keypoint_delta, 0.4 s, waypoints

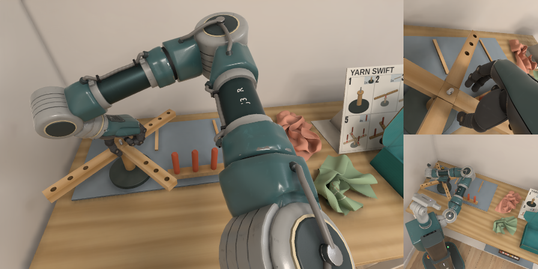R -206 403 381, -3 100 6, 64 -2 77, 43, tips 15 18 125, 24 76 126, 7 76 126, -10 41 66, -22 39 60. Base. Head -58 43. Camera 556, 0 69 73, 100 0 0

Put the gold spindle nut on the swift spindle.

R464465545521500484476500508t500500500i500500500m500499500r500500500l500500500 B500500500
